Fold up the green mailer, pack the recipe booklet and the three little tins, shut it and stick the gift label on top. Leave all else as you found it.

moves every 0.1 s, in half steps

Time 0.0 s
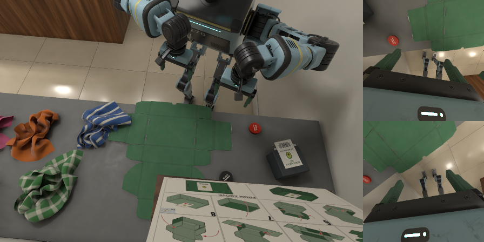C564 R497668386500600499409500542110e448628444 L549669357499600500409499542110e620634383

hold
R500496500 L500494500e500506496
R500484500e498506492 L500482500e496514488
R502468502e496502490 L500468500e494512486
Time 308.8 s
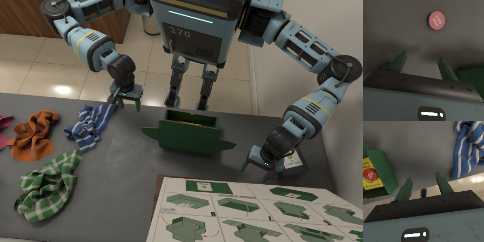C564 R450693357497599483401499516060e392630414 L572702289485594470410499544078e634636364

L475526396499510498500
L456540417497506499500
L436552443498504501500
L427546462
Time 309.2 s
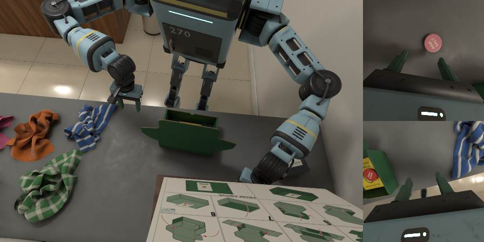C564 R450693357497599483401499516060e392630414 L563711272483594470412500548078e617641352

L430530474
L454514485
L482504495
hold
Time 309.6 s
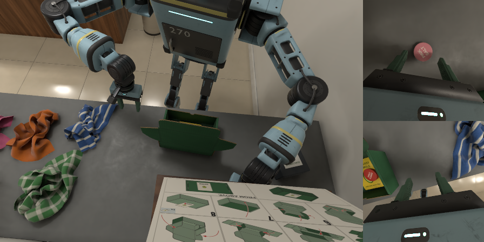C564 R450693357497599483401500516060e392630414 L555714270483594470412500548078e607644348

hold
L498516496
L495532493
L493546490
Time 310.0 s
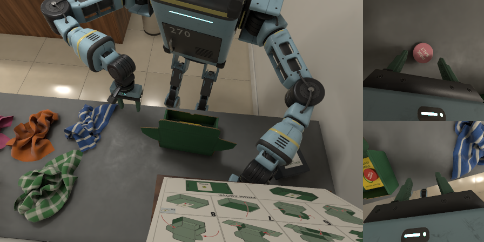C564 R450693357497599483401500516060e392630414 L554718269483594470412500548078e606646348

L493544488e471518493
L495532493
hold
hold
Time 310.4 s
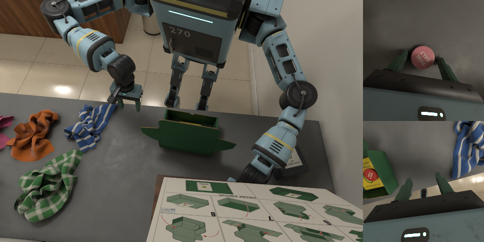C564 R450693357497599483401500516060e392630414 L553723267483594470412500548078e601648347

L500500500500500500470
hold
L500500500
hold
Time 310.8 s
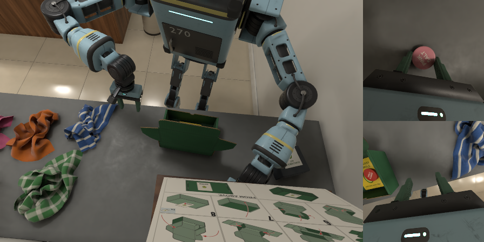C564 R450693357497599483401500516060e392630414 L553723267483594470412500548055e601648347

hold
hold
L500496500500500500493
L502476504500500500504
L505456507
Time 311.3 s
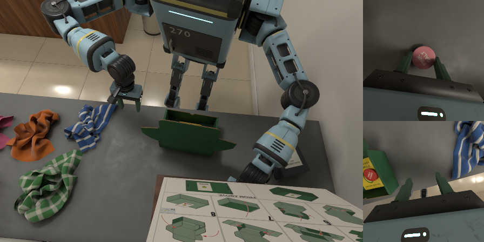C564 R450693357497599483401500516060e392630414 L554720268483594470412500548054e602648347

L507450510
L506460515
L504476509
hold
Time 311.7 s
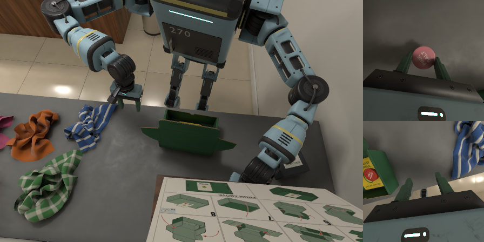C564 R450693357497599483401500516060e392630414 L555713270483594470412500548054e607643348

hold
L541486515500496500500
L579468531500490500500
L584452549500488500500e591466544
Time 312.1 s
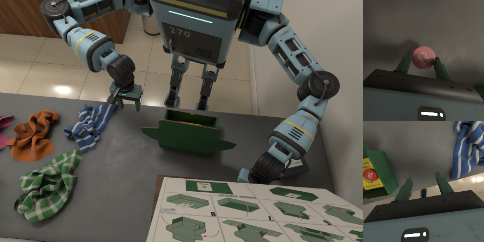C564 R450693357497599483401500516060e392630414 L565709274485594469410500544054e616641351

L562448567500488500500e584464549
L539460586502490499500
L524472601500490500500
L519484609502488499500
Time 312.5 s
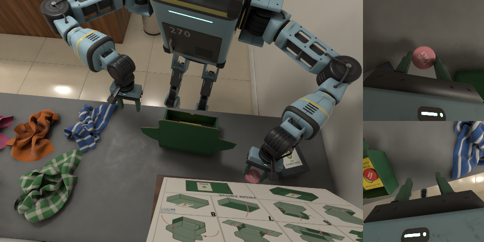C564 R450693357497599483401500516060e392630414 L573701293488594468407500536054e633636363

L520484611502488499500
L517484610500490500500
L511486611500490500500
L486488604502488499500
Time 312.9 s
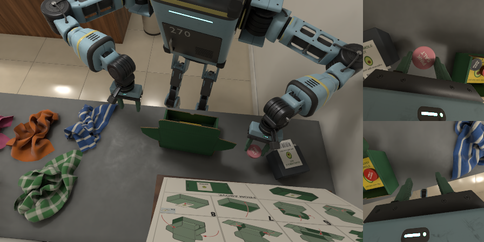C564 R450693357497599483401500516060e392630414 L576698317490594467404500529054e645635376

L459490596502488499500
L428496576500488500500e474494465
L409500557500490500500
L400500545500490500500
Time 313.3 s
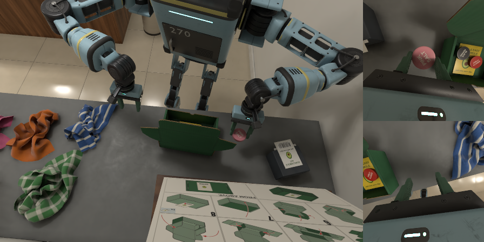C564 R450693357497599483401499516060e392630414 L560697332494594466402501521054e640635370

L396500542501490502500
L397498538501492502500
L396498536500494500500e391502425
L396506536e385502434
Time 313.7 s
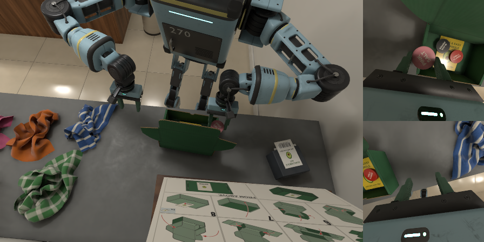C564 R450693357497599483401499516060e392630414 L537697340495594466401500515054e620636353

L399518533e388512448
L423548524e412532468
L451580517e441550484
L478590509e468552496
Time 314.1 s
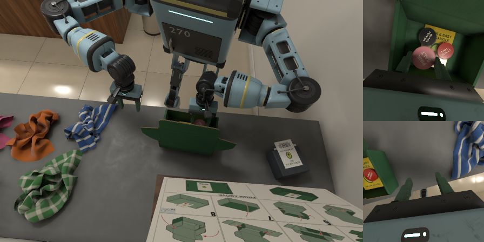C564 R450693357497599483401500516060e392630414 L523709345496594466401501515054e600642345

L493580503e486544502
L498560501e495532504
L500540500500500500513e497522503
L500518500
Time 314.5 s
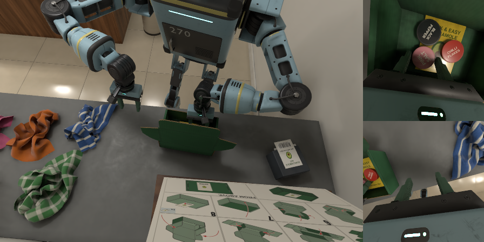C564 R450692357497599483401500516060e392630414 L522721345496594466401501515067e598649346

hold
hold
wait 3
R512486493505516487486 L500464496
R526472484509534476500 L499426494
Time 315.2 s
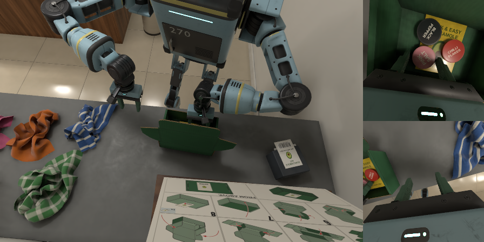C564 R451692357500599485402503520053e393630414 L522718345495594466401501515067e598649346

R531466480512540471500 L499410492498504501500e513448494
R531468482512540471500 L504416489494510502479e519448498
R531466480511540469500 L517422479486524504500e548452510
R533464479511540469500 L533432471478536505500e574460525
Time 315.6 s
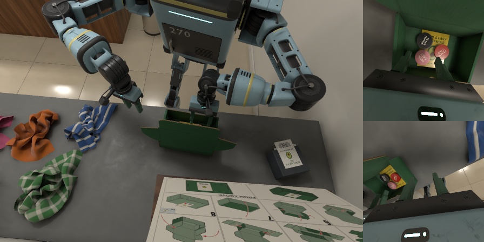C564 R458684353518598491415520549046e394631412 L524700343490592462403500524054e604638346

R533464479512540471500 L551452463475542507500
R533466479512540471500 L564476462475544507500
R533466479512540471500 L570490461475546507500
R532464478511540469500 L572496460475546507500
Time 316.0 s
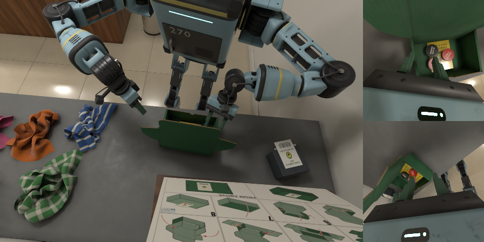C564 R465677348536593491439531573046e395632412 L536693334472583451415503553046e628635359

R530464478511540469500 L570498461475544507500
R529464477512540471500 L569498462475544507500
R527466477512538471500 L562496458476544506500
R527466477510536474500e499498503 L556492452476542506500
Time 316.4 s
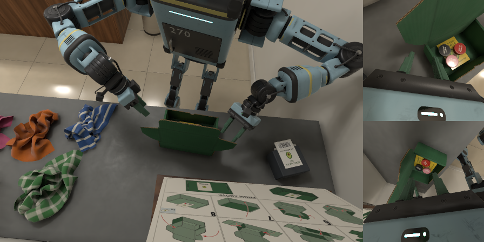C564 R471669343553584485471534589046e395633411 L551692326452572450437511577046e648636381

R520474476509532476500e500496500 L540488450478536505500
R516480476507528480500 L526486454482530503500
R513488479505524482500 L519488457485528504500
R510484478506522484500 L516482461485526504500
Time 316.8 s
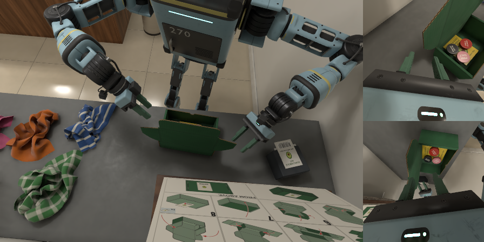C564 R475664339561576478496531595046e395633411 L558689316438563453456521587046e652635387

R507490475506522484500 L517480464485526504500
R506494473506522484500 L515474465486526504500
R503498472504522485500 L514472466486524504500
R503498466507526480500 L508478477488518503500
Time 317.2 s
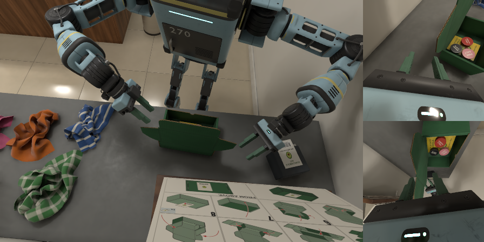C564 R476662333566569471515526595046e395635411 L562684308428556459471529591046e651635387

R501500456509534475500 L503490492494510501500
R499500463508528479500
R500500485502514490500
R501500497
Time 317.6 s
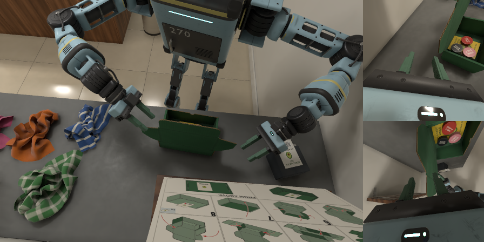C564 R476662326569562462535518592046e396637411 L562683306426555460475532591046e651635386

R500500500500500500500
hold
R500500500500500500494
R519516498506492499500 L490500491
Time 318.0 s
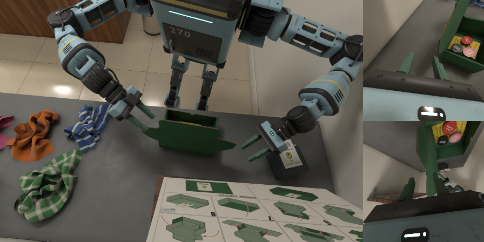C564 R476662326569562462535518592045e396637411 L562683307426555460475532591046e651635386

R550538494514480498460 L474500481
R570554490523474497460 L466502471
R570558490524472496500 L465502469e477494462
R550542494516478497500 L466500502e487492480
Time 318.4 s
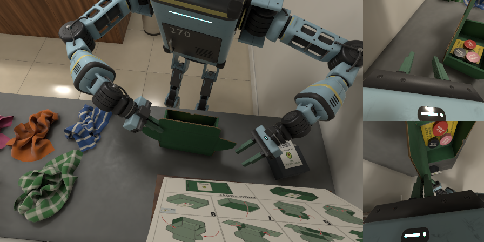C564 R488671324575564483519503598004e408643400 L556683301426555461475532591046e647635379

R524526501 L465498550e506494508
R512524503503498503500 L465502576504506500500e512498517
L454502576511514500503
L449504548519520498500
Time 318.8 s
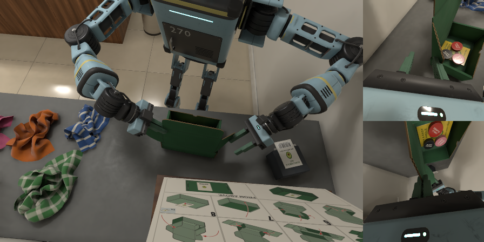C564 R490671324576563487516501599003e411644398 L550683315425556466480529594048e649634382

L441504530523526497508
L436504514524528496500
L433506505525528498500
L436504499523528499500
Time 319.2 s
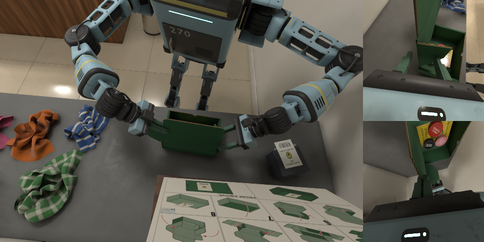C564 R491671324576563488515501599003e411644397 L536684319422562492499512599056e639633369

L447504499521526498476
L465502500516520497500
L478502501511514500500e469498474
L490500498
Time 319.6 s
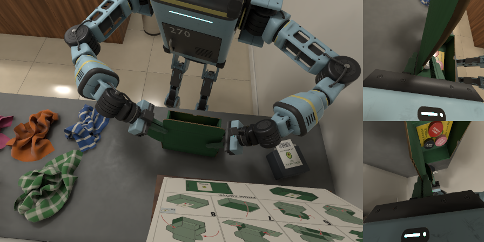C564 R491671324576563488515501599003e411644397 L528685319423563512515500599032e630634360

L495500498502502499478
hold
hold
hold
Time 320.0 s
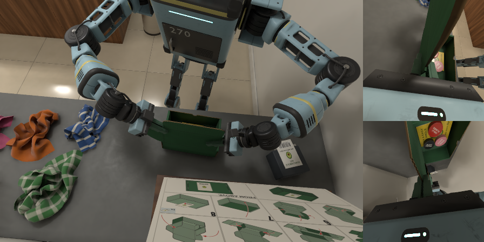C564 R491671324576563488515500599003e411644397 L528684319423562512516500599011e629634360

R505524502501500502527 L497502503501500497494
R488510503494508502500 L496502502501500497494
R457468501484520503534 L500502500501502497495
R433442505478526505500
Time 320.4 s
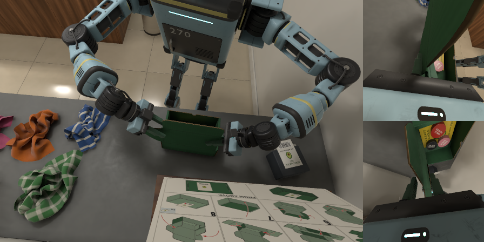C564 R487671325574564480521505598041e406643401 L527684319423562513516499599009e629634359

R430442508476528504500
R434466483477526503500e454474544
R435500439480524500500e485498515 L502502499
R452516434487516499500
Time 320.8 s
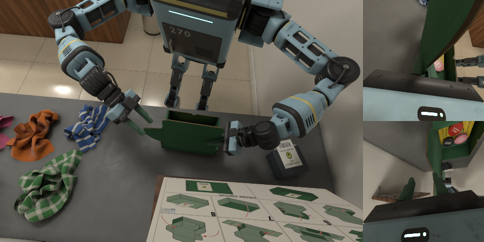C564 R473663320567560456539522589046e396638410 L527684319423562513516499599009e629634360

R479512466
R494500492497502499500
hold
hold
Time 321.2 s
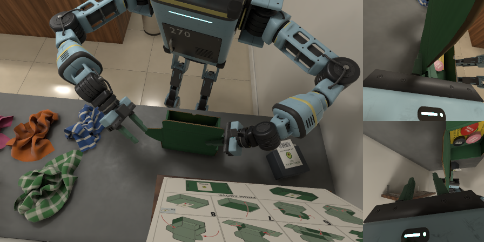C564 R470664316566558452542524587046e397640409 L528684319423562513516499599009e629634359

R499528487496504502500
R494566470486510504500
R499584492484512503500
R509574542489510500500
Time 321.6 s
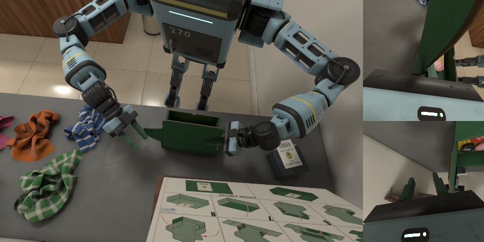C564 R469676313562555444547531583046e397645410 L528684319423562514516499599009e629634360

R526548570497500499500
R540522568510488498503
R551510543519478498500
R562506517522472499510
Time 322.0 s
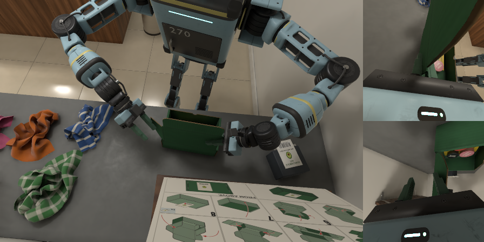C564 R476682325566557451542526587048e394647414 L528684319423563514517499598009e629634359

R569504499523470497500
R572506486524470496500
R565504485521472498500 L498502501496498500500
R556502493513474499476 L499502507489498500500
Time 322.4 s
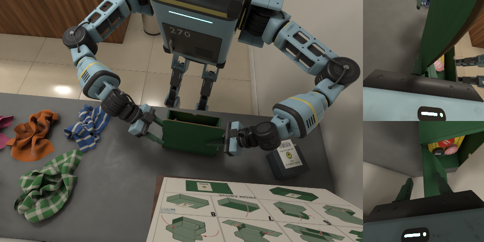C564 R490683324575562477522511597057e407649401 L528684319423563513516500599009e629634360

R539504505498480501500 L500504515480500500500
R526504515481488502462 L499504522472500501500
R515506520471494504500e477500517 L500508526466500502500
R507508521467498503480 L500510526464500502500
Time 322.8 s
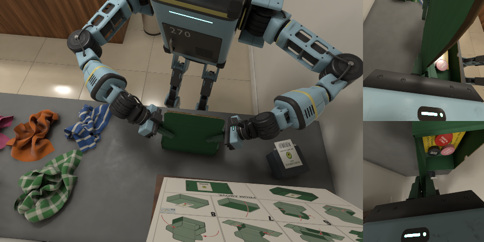C564 R496684327576562479511521597011e409650400 L528685323422562500515519597009e635634364

R502508521465500504500 L502512525464502502500
R502510519463502505500 L502514525464502502500
R502510519463502505500 L501516523466500502500e517494519
R501512517465502504500 L501516522468500501500e513494514
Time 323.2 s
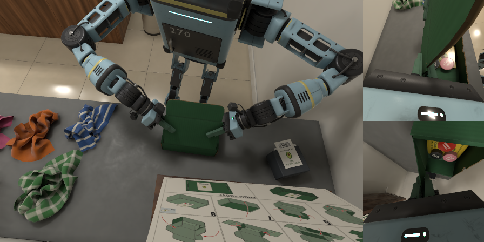C564 R497686332573557463509546588008e402651406 L529687328420557483514546588009e640634370

R501510513472500501500 L501514517477500501500e508498509
L500508511489502500500
R500502500
hold
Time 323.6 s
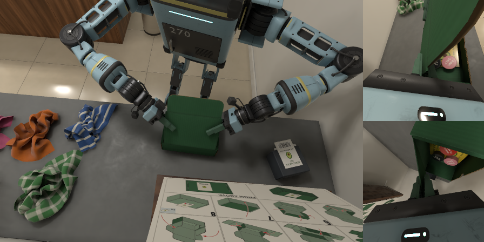C564 R497688334573553457508556582008e400651409 L529688330419554477514555582009e641634371

R499500498499502498500
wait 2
R501500497499502498512
hold
R500500500
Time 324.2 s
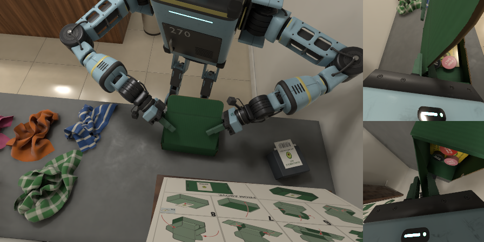C564 R497688334573553457508556582020e400652409 L529688330419554477514555582009e641634371

hold
R494498501497502499518
R484498503497508497500
R462500508496510495514
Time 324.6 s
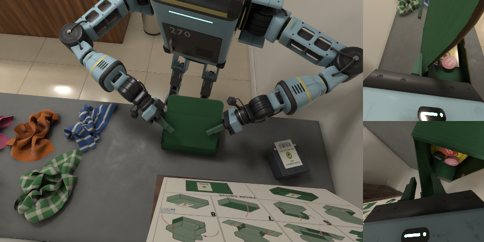C564 R496687334572551454511557581038e399652410 L529688330419554477514555582009e641634371

R435502515
R426484516503502503500e460476543
R448442516516504511500e473440518
R475408507524506516500e493416490
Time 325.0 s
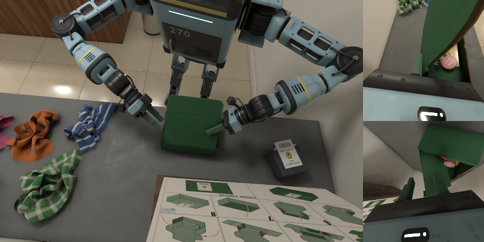C564 R483682337569554453513555583048e391646418 L529688330419554478514555582009e641634371

R493400494528506519500
R513402484530506520500
R540414481530506520500
R567438484528506519500
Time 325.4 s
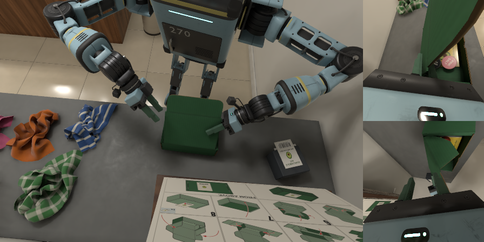C564 R485662335559572464510538592048e398628408 L529688330419554478514555582009e641634371

R589472494526506519500
R601496502528506519500e602448432
R606504504528506519500
R606506504526508519500
